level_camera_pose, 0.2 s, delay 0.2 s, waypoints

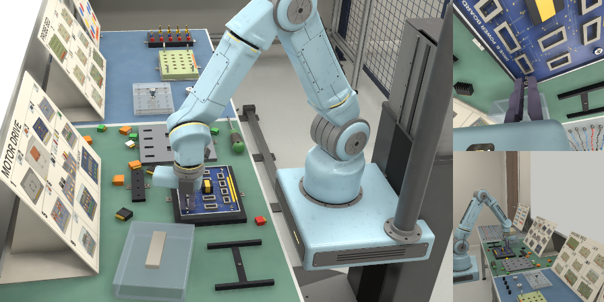R -56 809 1025, 0 100 0, 99 0 -10, 7. Base. Camera 852, 2 54 84, 100 -4 0
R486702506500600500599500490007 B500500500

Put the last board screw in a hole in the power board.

R486703506500600500599500489000
